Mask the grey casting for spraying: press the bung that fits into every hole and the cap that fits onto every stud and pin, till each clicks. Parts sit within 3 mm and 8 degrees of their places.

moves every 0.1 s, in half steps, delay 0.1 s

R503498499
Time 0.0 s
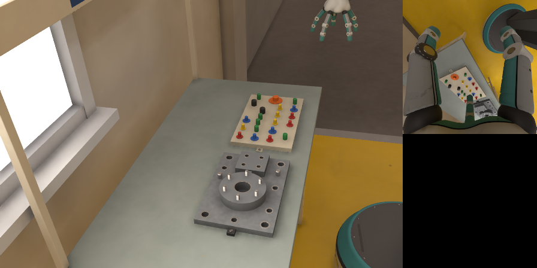C534 R627667664500600500482500402158t500410647i585472647m553573647r447573647l415472647e670534604

Ri502499499l498499499
Ri510497495l490497495
Ri519494489l481494489
Ri518494489l482494489
Ri516495489l484495489
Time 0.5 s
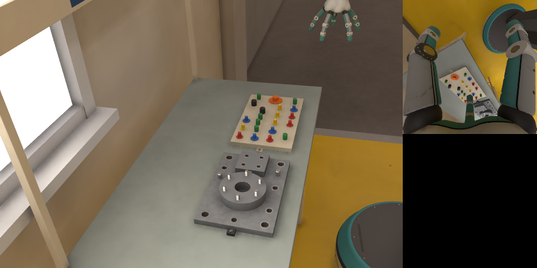C534 R627667664500600500482500402158t500410647i601467638m553573647r447573647l399467638e670534604

Ri512496491l488496491
Ri507498494l493498494
Ri504499496l496499496
hold
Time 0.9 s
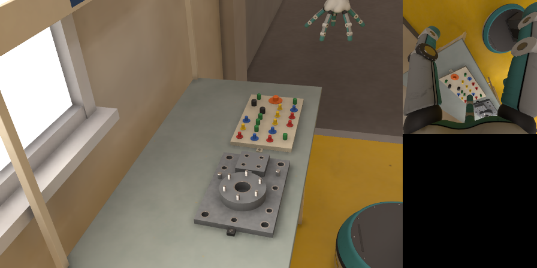C534 R627667664500600500481500402158t500410647i611464630m553573647r447573647l389464630e670534604

B502503500
B505511500
B511522500
B516533500
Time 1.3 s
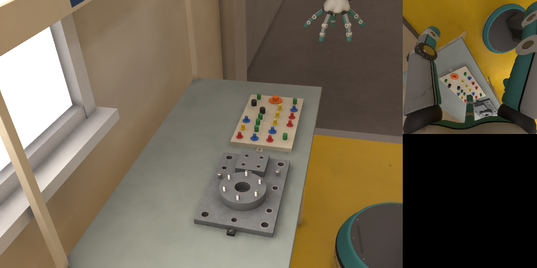C534 R624667661500600500481500402158t500410647i613464629m553573647r447573647l387464629e667534600

R495498493 B521542500
B524550500
R498500499 B527554499
B528557499
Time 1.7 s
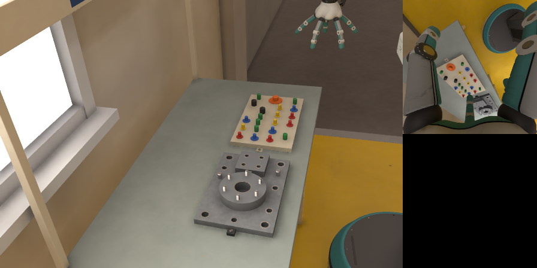C534 R610667641500600500481500402158t500410647i613464629m553573647r447573647l387464629e653534581

B528557500
B527555500
B525551500
B521545500
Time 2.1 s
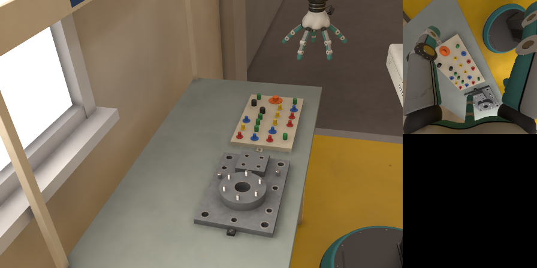C534 R592667618500600500481500402158t500410647i613464629m553573647r447573647l387464629e636534560

B517536500
B513526500
B508516500
hold
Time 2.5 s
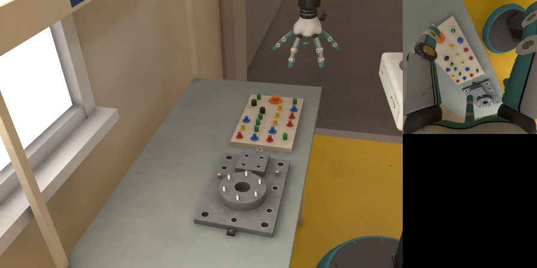C534 R585667609500600500481500402158t500410647i613464629m553573647r447573647l387464629e629534549

hold
R494514494500516500500t500501500 B500500500
R479530484500530500500t500504500m498497500r502497500
R467544473500536500500t500508500m496494500r504494500
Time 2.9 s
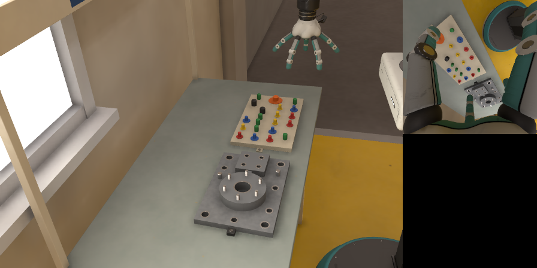C534 R584670608500600500470500404158t500412647i613464629m552572647r448572647l387464629e626535550

R462552470500536500500t500510500m494492500r506492500
R460558469502536501500t500510500m494491500r506491500
R460558469501536503500t500508500m494491500r506491500
R463558468499536502500t500506500m494491500r506491500
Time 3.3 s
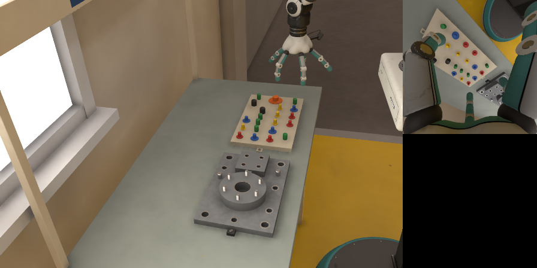C534 R575683601500600500445500416136t500424647i613464629m545561647r455561647l387464629e617540554

R463558468500536500500t500505500m493491500r507491500
R461558467500536500500t500505500m493491500r507491500
R459558468501536503500t500506500m493491500r507491500
R460560469501536503500t500507500m493491500r507491500
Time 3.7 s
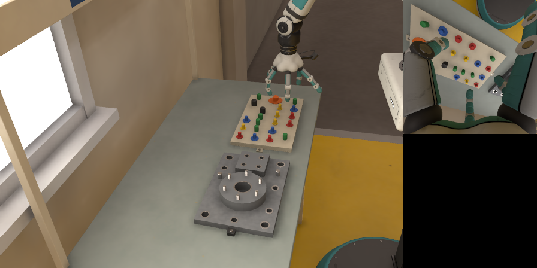C534 R565696594501600500424500435114t500431647i613464629m537551647r463551647l387464629e607548557

R463560468499536502500t500508500m493491500r507491500
R465558469499536502500t500509500m493491500r507491500
R466556472500536500500t500509500m493491500r507491500
R470552476502536501500t500509500m493490500r507490500
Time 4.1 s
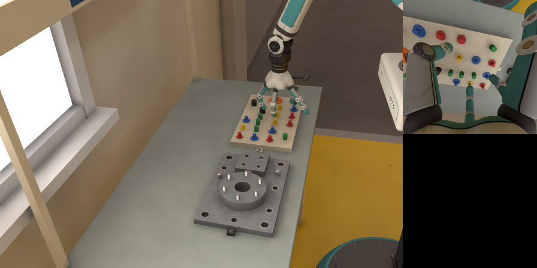C534 R557709587501600500409500458089t500441647i613464629m529540647r471540647l387464629e596557558

R475546479501534503500t500509500m493490500r507490500
R482536483499528502500t500509500m493490500r507490500
R488528489499522502500t500510500m493490500r507490500
R493522492500514500500t500511500m493490500r507490500
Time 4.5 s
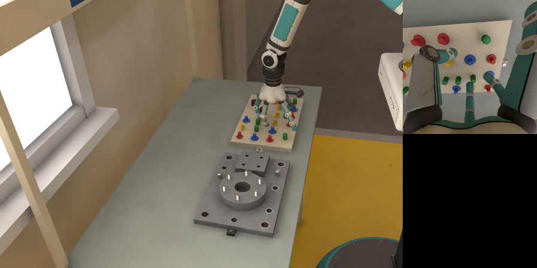C534 R552718584500600500402500479063t500452647i613464629m521529647r479529647l387464629e590564559

R498514495500508500500t500511499m493490499r507490499
R501506498t500511499m496495499r504495499
Rt500511500m496495500r504495500
R502498501t500511500m498497500r502497500
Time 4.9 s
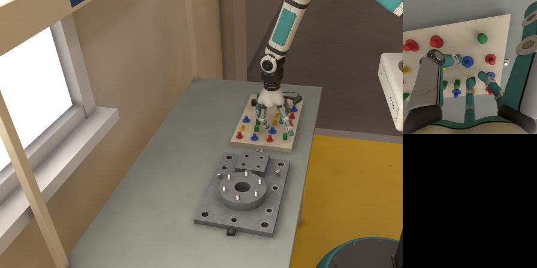C534 R552720583500600500402500482040t500466646i613464629m515521647r485521647l387464629e589566559

Rt500511500
Rt500504498i500500501m497495498r503495498l500500501
Rt500511494i498500502m493490494r507490494l502500502
Rt500501500i500500501m500500501r500500501l500500501
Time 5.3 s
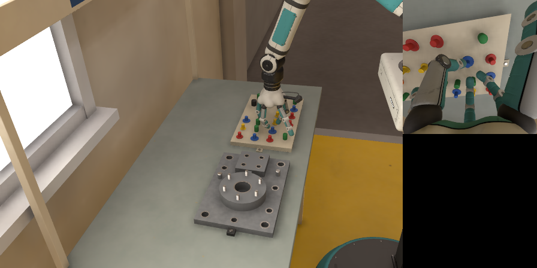C534 R552720583500600500402500482020t500479643i612463630m510513644r490513644l388463630e589566559

R503496499t500500501m499500500r501500500
Rt500505498i496501504m497496498r503496498l504501504
Rt500498502i500500499m502503501r498503501l500500499
Rt500497501m502503501r498503501
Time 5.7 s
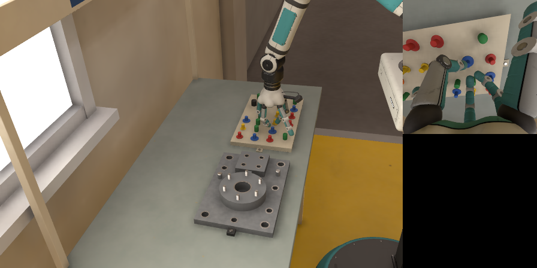C534 R552720583500600500402500482017t500481644i611464631m509513644r491513644l389464631e589565559

Rt500497503m504505503r496505503
R504506500t500501501m499499501r501499501
R506518501t500504501m498497501r502497501
R506526501t500505500m497496500r503496500
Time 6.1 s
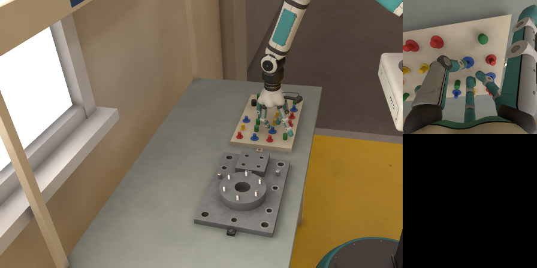C534 R552722583500600500402500482024t500478647i609465633m511515647r489515647l391465633e588567559

R504526500t500505500i504499496m497496500r503496500l496499496
R503520499t500505500m497495500r503495500
R503514499t500505500m497496500r503496500
R503506499t500505500m497495500r503495500
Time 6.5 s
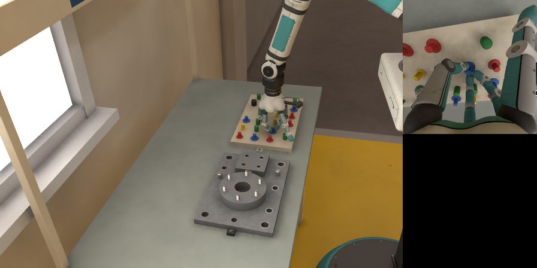C534 R553727583500600500402500482012t500484647i609465633m508511647r492511647l391465633e586571561

Rm497495500r504495500
R501500498t500500499m496495499r501499499
Rt500499499m495494501
Rt500505498i504499497m497497497r504495497l496499497
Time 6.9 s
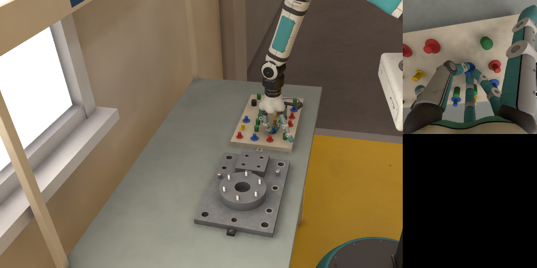C534 R553727583500600500402500482009t500485647i609465633m506507649r492510648l391465633e586571561

R503496499t500509497i501500499m496496495r506493496l499500499
R502492501t500509496i497501502l503501502
R502484501i494502505r504493496l506502505
R503476499i494502505m497496497l506502505
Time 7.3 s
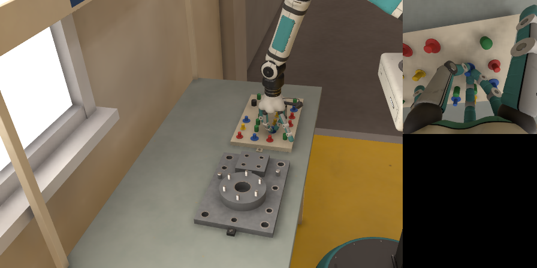C534 R553726583500600500402500482006t500487647i607465634m506507647r494510648l393465634e587570560

R503466490500502500500t500506497i494502505l506502505
R503454474500508500500i494502504l506502504
R500454452500512500500
R501468425500514500500
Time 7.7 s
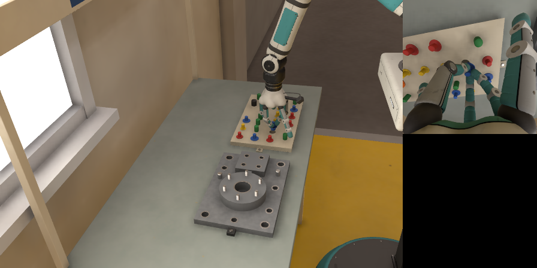C534 R553717578500600500401500487006t500487647i600468639m506506646r494509648l400468639e589562555

R502484407500516500500i496501502m497497498r504492496l504501502
R501492404500518500500t500507497i495501503l505501503
R503498405500516500500t500508496i494502503m497496497r504491495l506502503
R503498405499516502500t500509495i494502503m496496497r505490494l506502503
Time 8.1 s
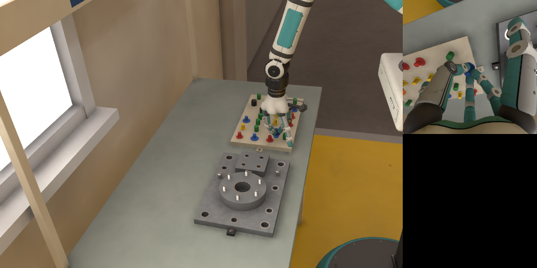C534 R553715557500600501400500500006t500487647i595469642m506506647r493509648l405469642e587558543

R503500408497516501500i495502503l505502503
R502502414497516501500i496501502l504501502
R502506428498516499500t500508496
R501510441500516500500
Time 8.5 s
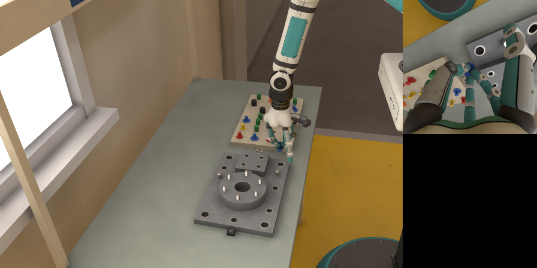C534 R553716538500600500401500512005t500487647i590471645m505506646r493509648l410471645e584557532

R502512460499512502500
R503514479497506501500t500507496m498497498
R503512495m498498499r504491495
R502504501t500506497i502500499m499499499l498500499
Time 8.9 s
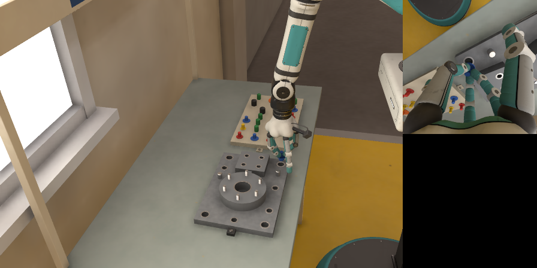C534 R553719532500600500402500518006t500487647i589471645m506506646r493509648l411471645e582559528

R502498501i503499499l497499499
hold
Ri502499499m496497497r504492495l498499499
hold
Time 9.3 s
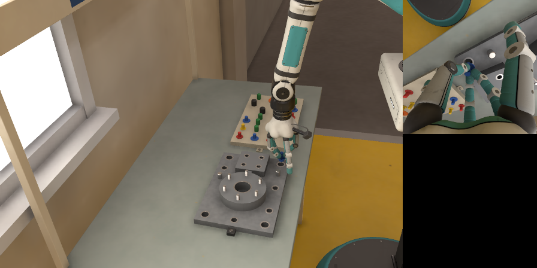C534 R553719532500600500402500518006t500487647i592470644m506506646r493509648l408470644e582559528

hold
hold
hold
hold
R503504499507502499500i501500499m498497499l499500499
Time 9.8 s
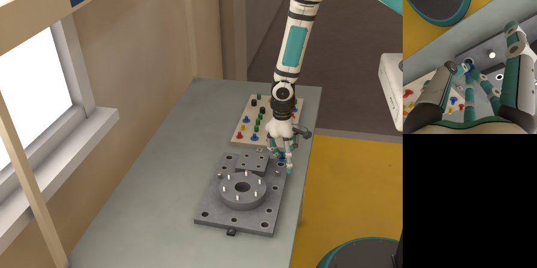C534 R553719532500600500402500518006t500486647i593470643m505506646r493509648l407470643e582559528

R501508498514502499500
R499512497513500498500
R501514498
R502514501502500501500
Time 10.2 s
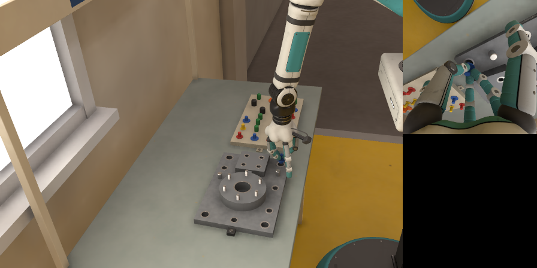C534 R553722532501600507402500518006t500486647i593470643m506506647r493509648l407470643e580561525

R503510502
R503506502
R502504501
R502502501
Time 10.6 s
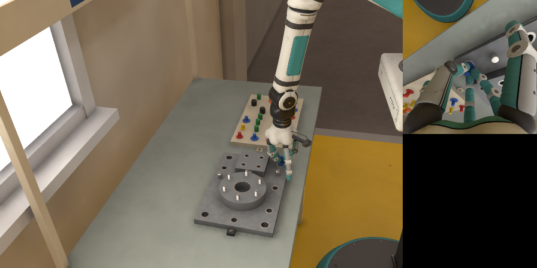C534 R553724532501600508402499518006t500486647i593470643m506506647r493509648l407470643e578563525

R502500501
hold
hold
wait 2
R503500504
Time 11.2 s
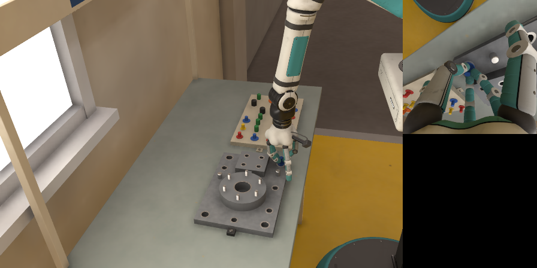C534 R553724532501600508402499518006t500486647i593470643m506506647r493509648l407470643e578563525

hold
hold
R503502502
R503506502t500511494i501499500m496493495r506488492l499499500
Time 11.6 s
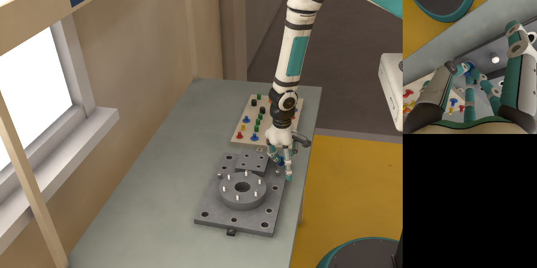C534 R553724532501600508402499518006t500486647i593470643m506506647r493509648l407470643e578563525

R502510501t500516491m493490492r508484489
R502514501t500519488i498500501m491487490r510482487l502500501
R502516501t500522486i496501502m491487490r511481486l504501502
R501516503t500523485i496502502m490487490r511481486l504502502
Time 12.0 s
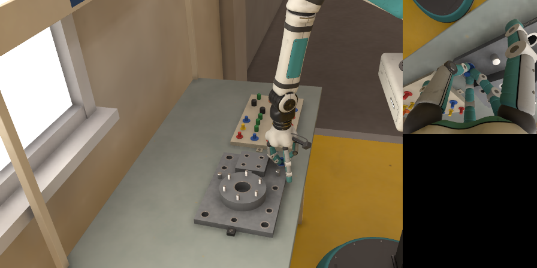C534 R553726532501600508402499518004t500486647i593469643m505504645r494508647l407469643e577565525

R503520504t500522486
R503524504t500522485i498501501m488488489r513483487l502501501
R503524504
R503520502
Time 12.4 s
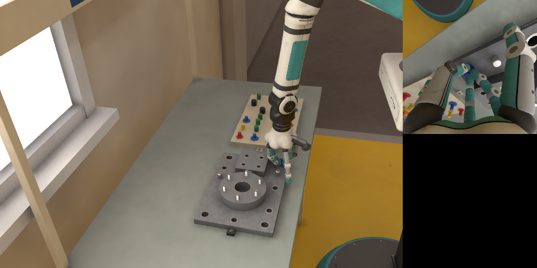C534 R552727532500600508402499518004t500487646i590471645m505504645r494509647l410471645e576566525

R503518502
R503508502
R503498502
R503494502
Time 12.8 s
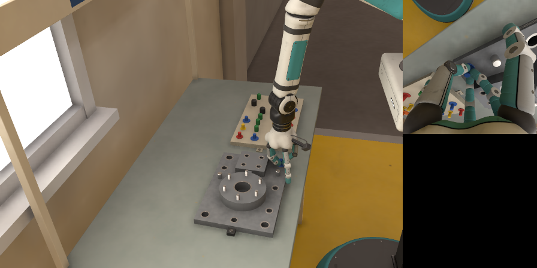C534 R552727532501600508402499519004t500487646i590471645m505504645r493509647l410471645e577566525

R503492502
Rt500516491i498500501m491491492r510486490l502500501
Rt500517490i499500501m490490491r511484489l501500501
Rt500520487m489488489r512483487
Rt500522486m488487488r513481486
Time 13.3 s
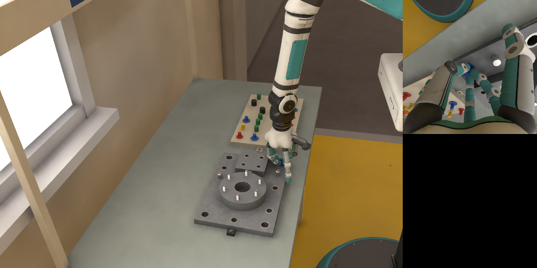C534 R553727532501600507402499518004t500487647i589471646m505504646r493509648l411471645e577565525

Rt500517490m491490492r510486490
R503498502t500506497m497497497r504495497
Rt500499500m500501500r500501500
Rm500501500
R502496501t500499500r499500500
R502488501t500499499m500500499r499500499
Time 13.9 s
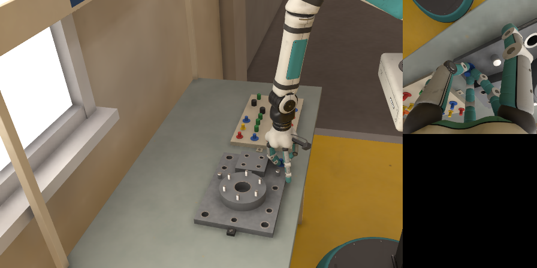C534 R553727532501600508402499518009t500485647i589471646m507506646r493511648l411471646e577565525

R503476504t500497499m501502499r498502499
R497462517t500493499i508498496m505508499r495506498l492498496
R489456535497500501500t500491500i513496492m507512500r494508499l487496492
R478462563496500500500t500495500i513496492m506510501r495506500l487496492
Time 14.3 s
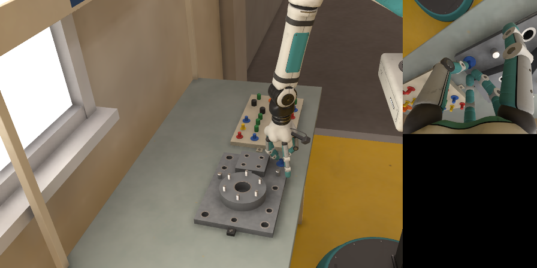C534 R551719536500600507402499518021t500479646i595469643m510511645r489515646l405469643e581560527

R466474586496500500500t500499500i512496491r498503500l488496491
R459486598496500500500i512496491m501503501l488496491
R460494599497500501500i510497492l490497492
R463500594497500501500
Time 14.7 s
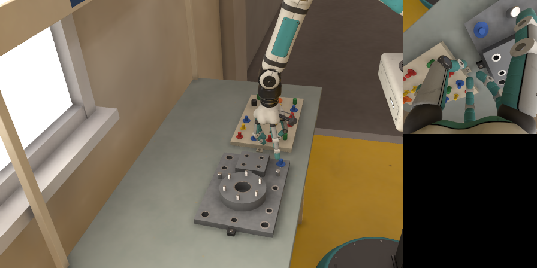C534 R543716556500600503402500519028t500477647i610464631m513518646r487518646l390464631e583561540

R466504589497500501500
R471508576497500501500i502499498l498499498
R478510559497500501500
R487512536
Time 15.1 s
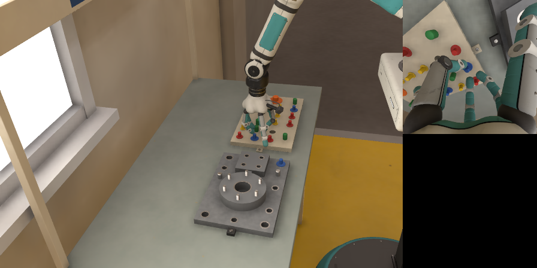C534 R536718572500600500402500519028t500477647i612464630m513518646r487518646l388464630e583567550

R495514518499500502500i501500499l499500499
R499508506
hold
hold
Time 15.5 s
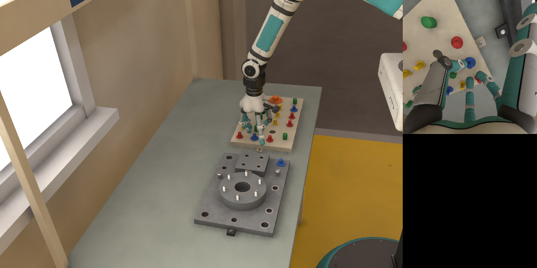C534 R535720575500600500402500519028t500477647i611464631m513518646r487518646l389464631e582569552

Ri502499498l498499498
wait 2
Ri501500499l499500499
hold
R501498498
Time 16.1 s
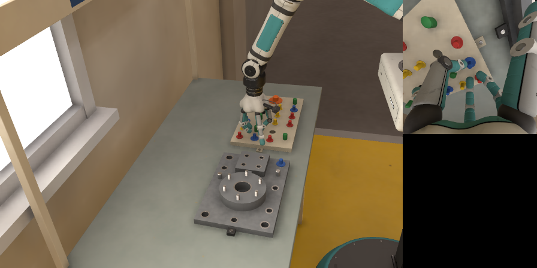C534 R535720574500600500402500519028t500477647i612464630m513518646r487518646l388464630e582569552

hold
Rl498499498
Ri502499498
R502506501t500503500i501499498m499498500r502498500l499499498
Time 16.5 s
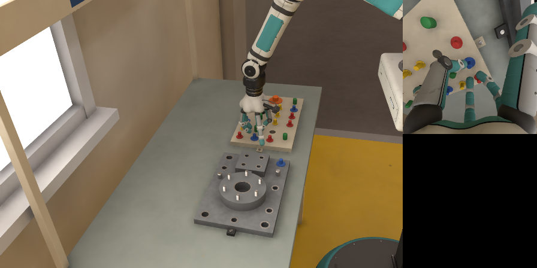C534 R535720574500600500402500519028t500477647i611464631m513518646r487518646l388464630e582569551

R502520501t500505500m498497500r503496500
R502528501t500505500
R502526501t500505500m497497500r503496500
R502520501t500505500m497497500r503496500
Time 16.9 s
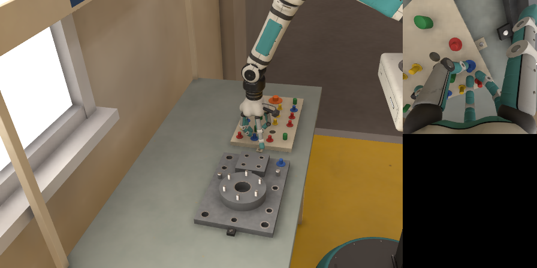C534 R535725574500600500402500519019t500483647i609464633m511515646r490514647l391464633e580573552

R503512499t500505500i504499496m497496500r503496500l496499496
R503506499t500505500m498496500r503496500
Rt500505500m498496500r503495500
Rt500500499m497496500r500500499
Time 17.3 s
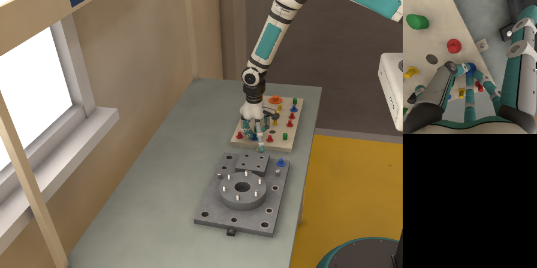C534 R535727574500600500402500519011t500488647i609465633m508511647r492511648l391464633e579575553

Rt500499499m497496500r500500499
Rt500504498m499499499r503496498
R503498499t500509497i502499498m498497497r505493497l498499498
R503492499i499501501l501501501
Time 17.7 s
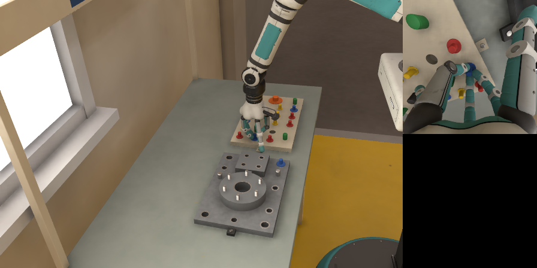C534 R535727574500600500402500519009t500488647i608465633m507510647r492511647l392464633e579575553

R502484501i497501503l503501503
R502476501i496501503m497496497l504501503
R494466490500502500500i497501502r504493496l503501502
R478452474500506500500
